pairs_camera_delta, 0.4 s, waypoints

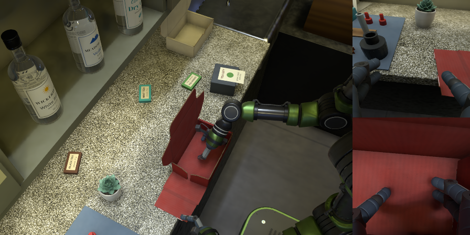R 110 124 1463, -31 42 85, 31 -80 51, 66, tips 0 -42 146, 12 40 147, -12 42 147. L 2 393 1232, -80 -2 60, 43 -72 54, 99, tips 0 59 145, 12 -57 147, -12 -57 147. Base. Camera 1287, 0 -58 -82

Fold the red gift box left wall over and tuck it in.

R: position x=+1 y=+6 z=+8 rotation rx=+0.6 ry=+0.6 rz=-0.3 grip=+9 thumb thumb_x=+0 thumb_y=-10 thumb_z=+1 index index_x=+0 index_y=+1 index_z=+0 middle middle_x=+0 middle_y=-1 middle_z=+0 | L: position x=+1 y=+28 z=+5 rotation rx=+2.3 ry=-6.9 rz=+0.9 grip=+1 thumb thumb_x=+0 thumb_y=+0 thumb_z=+0 index index_x=+0 index_y=+0 index_z=+0 middle middle_x=+0 middle_y=+1 middle_z=+0 | base forward=+0 left=+1 turn_left=+0.0
